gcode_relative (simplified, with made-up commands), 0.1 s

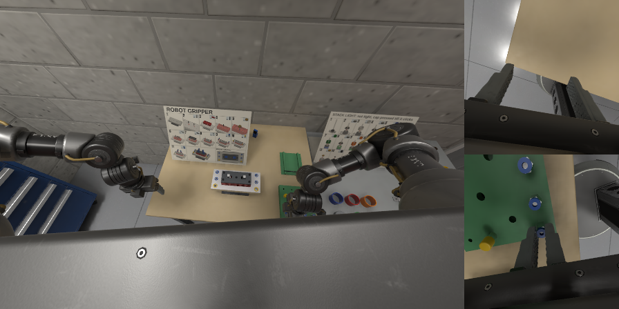R 236 -260 54, 0 0 -100, -99 14 0, 12. L 336 317 151, 0 0 -100, 0 -100 0, 76. Base. Camera 117 -4 793, 51 -3 -86, -6 -100 0

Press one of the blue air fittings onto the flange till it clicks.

T1 G91 G1 X0.1 Y0.0 Z0.8 A0.0 B0.0 C0.0 S0.0
